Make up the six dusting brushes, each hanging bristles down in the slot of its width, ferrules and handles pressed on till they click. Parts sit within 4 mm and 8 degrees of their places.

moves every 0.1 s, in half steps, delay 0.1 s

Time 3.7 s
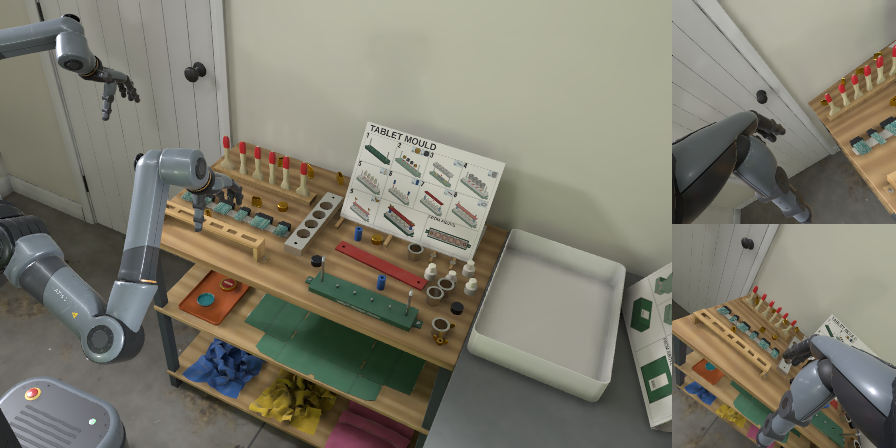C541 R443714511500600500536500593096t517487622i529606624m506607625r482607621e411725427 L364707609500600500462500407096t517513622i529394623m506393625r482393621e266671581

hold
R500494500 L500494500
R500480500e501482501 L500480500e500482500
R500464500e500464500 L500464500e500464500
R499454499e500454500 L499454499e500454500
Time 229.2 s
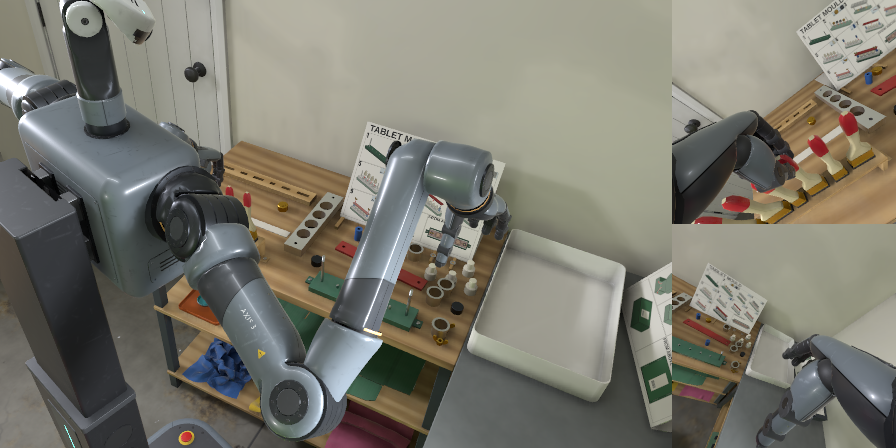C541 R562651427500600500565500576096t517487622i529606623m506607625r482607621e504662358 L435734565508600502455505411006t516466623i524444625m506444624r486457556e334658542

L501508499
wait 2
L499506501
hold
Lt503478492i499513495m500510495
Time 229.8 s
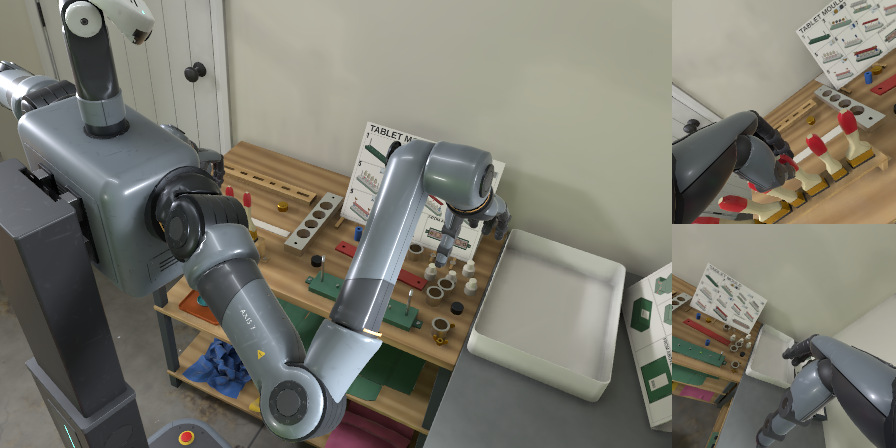C541 R562651427500600500565500576096t517487622i529606623m506607625r482607621e504662358 L435735565508600502454505411006t516466623i524444625m506444624r486457556e334659542

R500500500 L500506500t499500500i500501500m500501500
R500500503 Lt500501500i500499500m500499500
R500500503 Lt500501500i500498500m500498500
Lt501500500i500498500m500498500
Lt500501500i500497500m500498500
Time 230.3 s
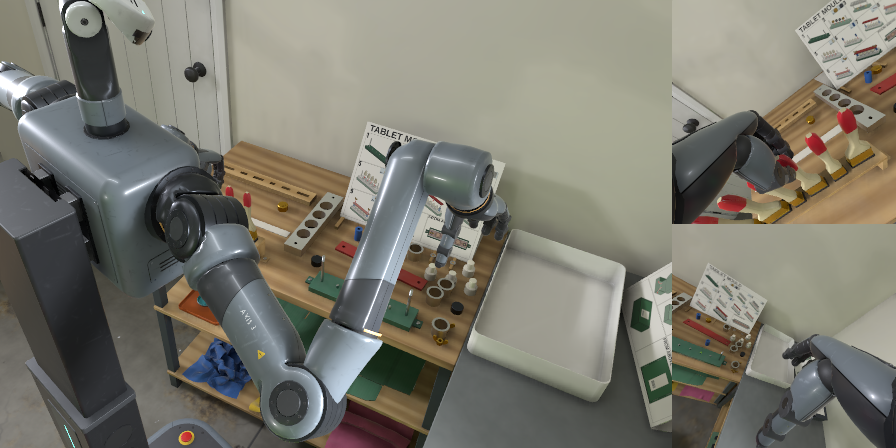C541 R562651427500600500565500576096t517487622i529606623m506607625r482607621e504662358 L435736565508600502455505411011t516469624i524442626m506442624r486457556e334660542

Lt501506499i501490499m500492500r500501504
Lt501511499i501487499m500487500r500503506
Lt501515500i502484499m500483500r500503507
Lt500516500i502484500m500482500r500501505
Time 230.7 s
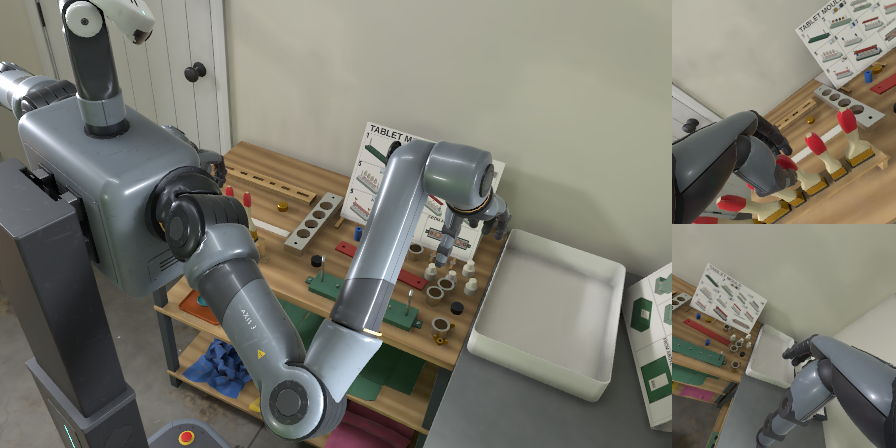C541 R562651427500600500565500576096t517487622i529606623m506607625r482607621e504662358 L435736565508600502455505411024t517475623i525433625m506434624r487459560e334660542

Lt500512500i501487500m500486500r500500504
Lm500492500
Lr500500502
hold
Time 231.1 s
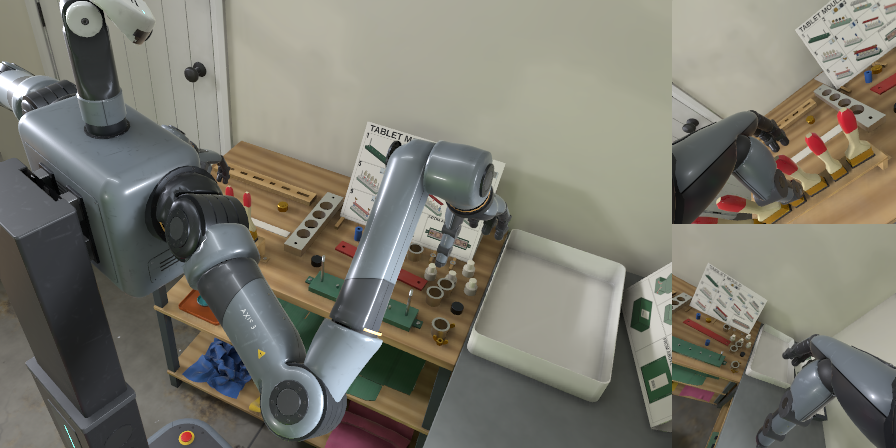C541 R562651427500600500565500576096t517487622i529606623m506607625r482607621e504662358 L435736565508600502455505411058t517490623i527416625m506416625r487460566e334660542

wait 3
L499498499
L499482499
L500460500
L500454500
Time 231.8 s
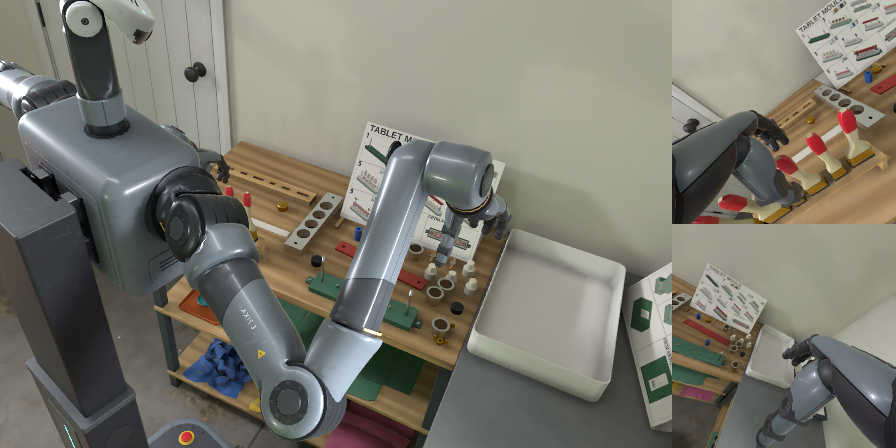C541 R562651427500600500565500576096t517487622i529606623m506607625r482607621e504662358 L435735565508600502455505411060t517491623i527416625m506415625r487460567e334659542

L499466499
L500480497
L500486497
L497486497
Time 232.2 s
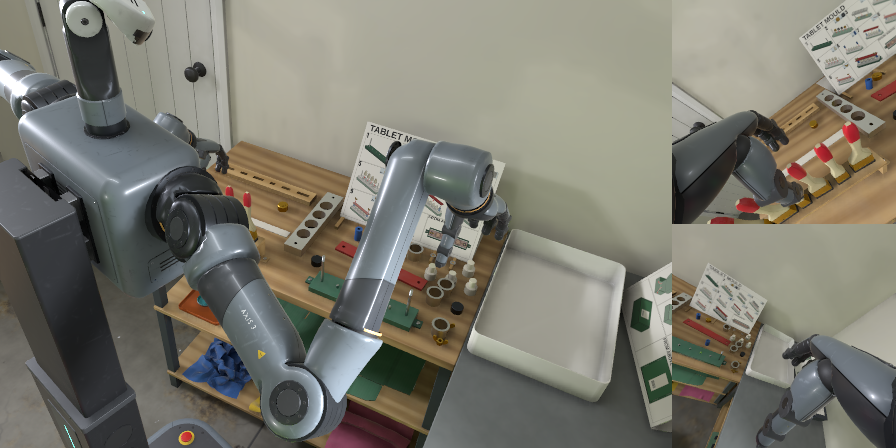C541 R562651427500600500565500576096t517487622i529606623m506607625r482607621e504662358 L435727565508600502455505411060t517491623i527416625m506415625r487460567e333653543

L497486497
L497486497
L497486497503500500500
L498486496
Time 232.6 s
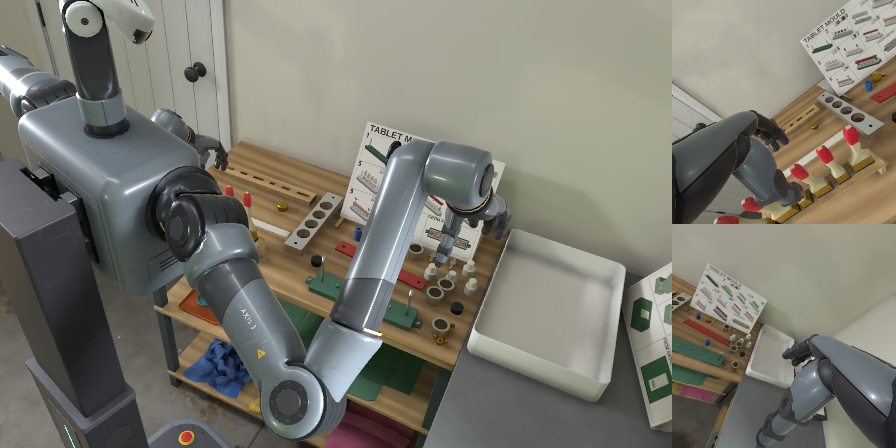C541 R562651427500600500565500576096t517487622i529606623m506607625r482607621e504662358 L434725564508600502454505411060t517491623i527416625m506415625r487460567e332650543

L503486494
L515488487499504499500e494542486
L515486487e481594458
L493486499500500500500e476620426
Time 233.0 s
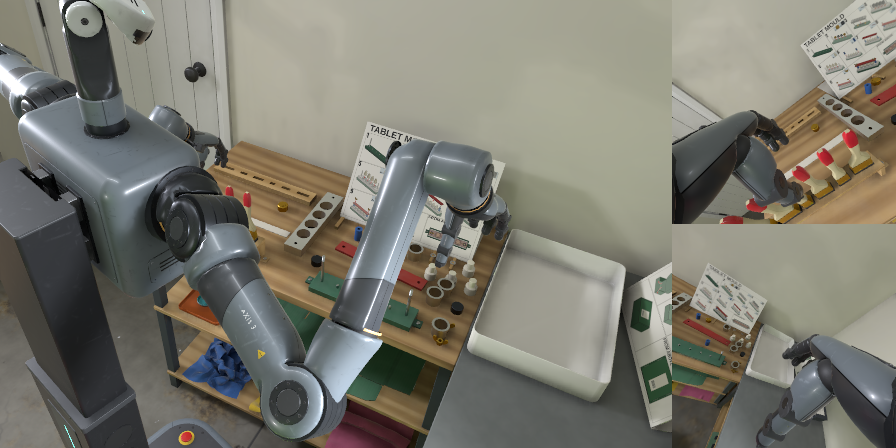C541 R562651427500600500565500576096t517487622i529606623m506607625r482607621e504662358 L435721562508600503453506412060t517491623i527416625m506415625r487460567e332652542

L492482503e490646404
L499482499503500500500e523666386
L497486497501498501500e556670367
L493480502e590650366
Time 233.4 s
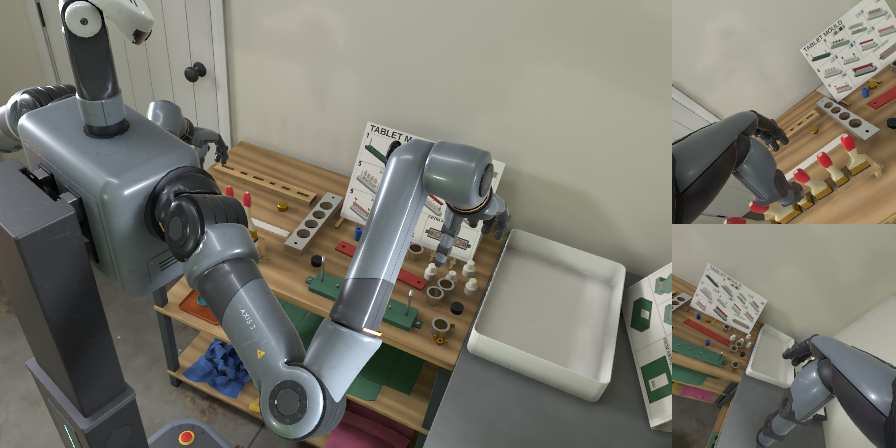C541 R562651427500600500565500576096t517487622i529606623m506607625r482607621e504662358 L435717562509600503453507412060t517491623i527416625m506415625r487460567e330682523

L499466507e628630378
L506454508e652598406
L506450508e652566438
R500500500 L509448508e641540464
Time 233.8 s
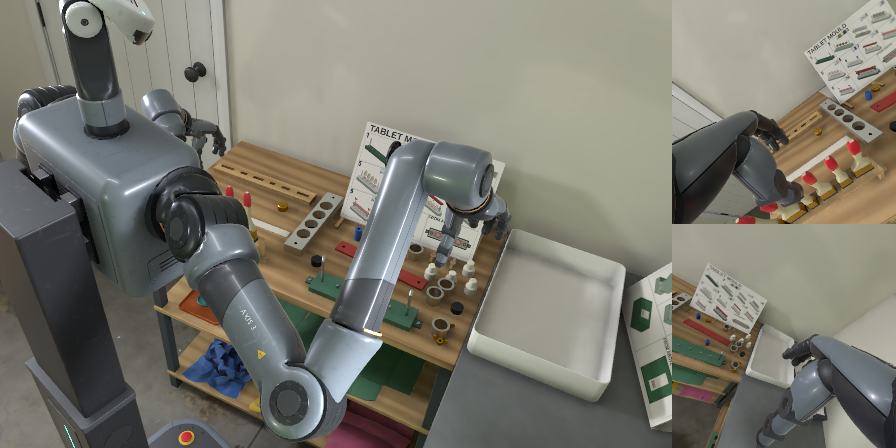C541 R562651427500600500565500576096t517487622i529606623m506607625r482607621e504662358 L433711564508600503455507411060t517491623i527416625m506415625r487460567e354709497

L509446508e630520486
L506458505e592506497
R499500501 L503480503499500501500
hold
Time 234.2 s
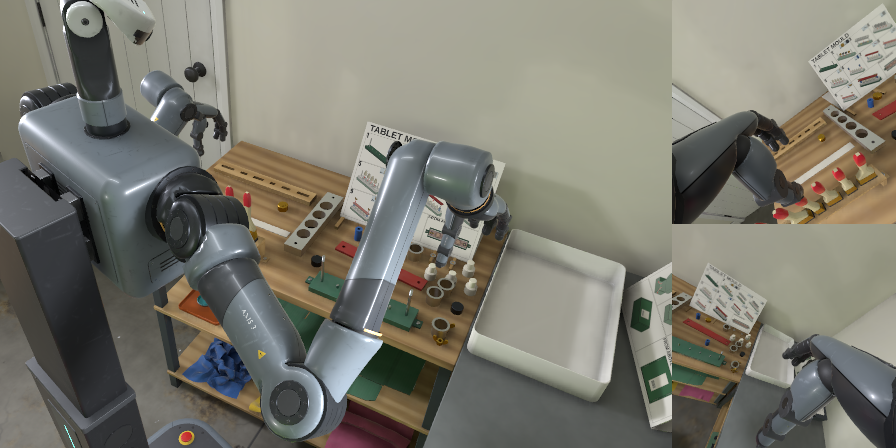C541 R562651427500600500565500576096t517487622i529606623m506607625r482607621e504662358 L434701565508600503455506411060t517491623i527416625m506415625r487460567e379715491

L500498500
hold
hold
hold
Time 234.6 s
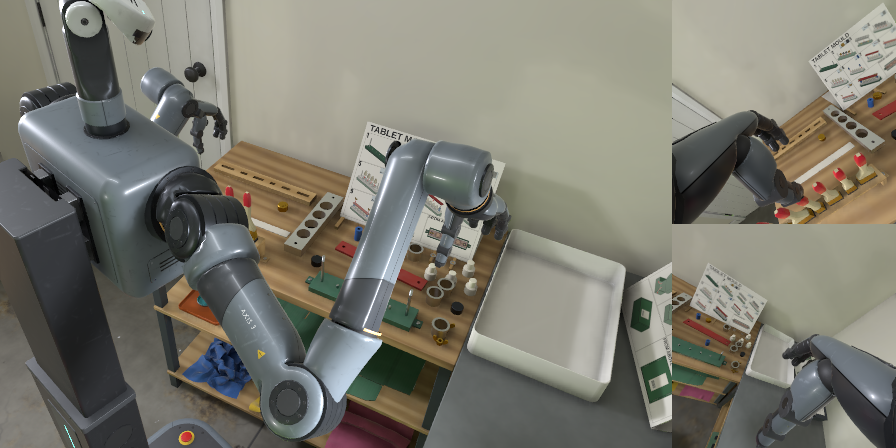C541 R562651427500600500565500576096t517487622i529606623m506607625r482607621e504662358 L434700565507600502455506411060t517491623i527416625m506415625r487460567e381715491

hold
hold
hold
hold
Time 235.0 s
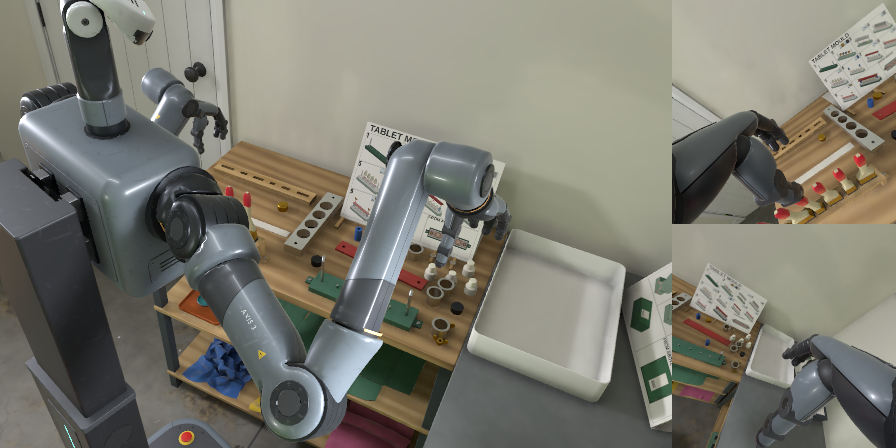C541 R562651427500600500565500576096t517487622i529606623m506607625r482607621e504662358 L434700565507600503455506411060t517491623i527416625m506415625r487460567e381715492

hold
hold
hold
hold
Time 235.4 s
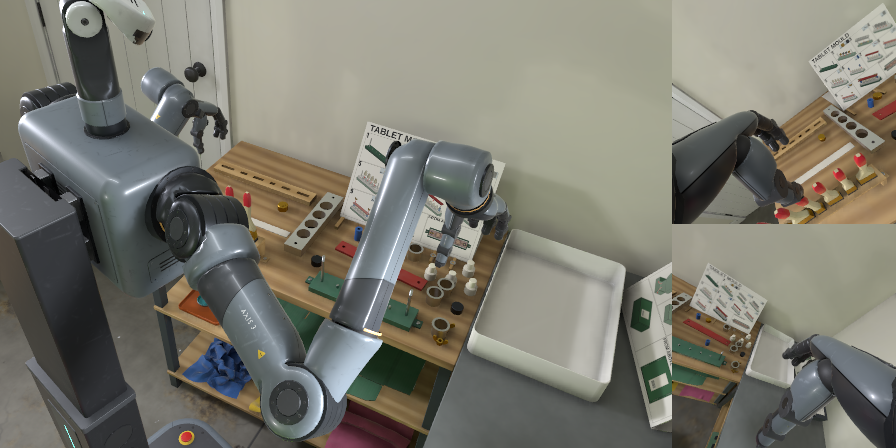C541 R562651427500600500565500576096t517487622i529606623m506607625r482607621e504662358 L434700565507600503455506411060t517491623i527416625m506415625r487460567e381715492

hold
hold
hold
hold
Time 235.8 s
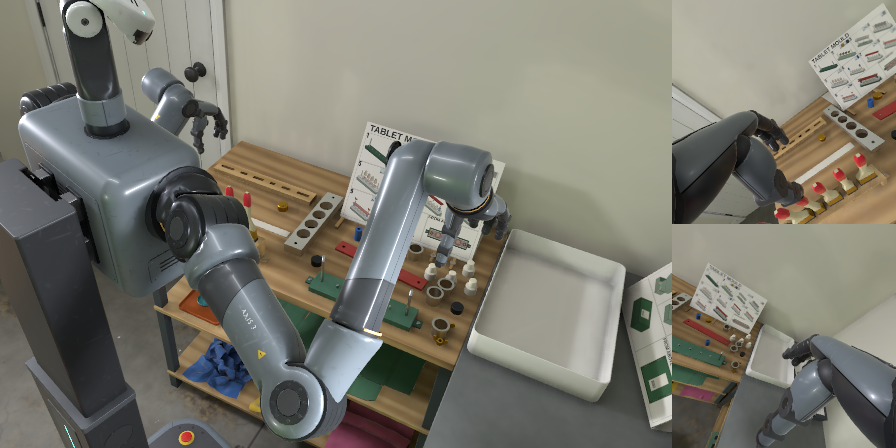C541 R562651427500600500565500576096t517487622i529606623m506607625r482607621e504662358 L434700565507600503455506411060t517491623i527416625m506415625r487460567e381715492

done
